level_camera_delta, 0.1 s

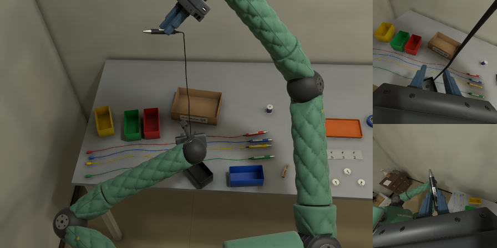R -96 742 872, -71 57 -42, -51 0 86, 13. L -63 1311 904, -10 64 76, 99 0 14, 42. Camera 2349, -5 81 59, 100 6 0

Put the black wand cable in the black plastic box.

R500500500500500500488 L501500500500500500471
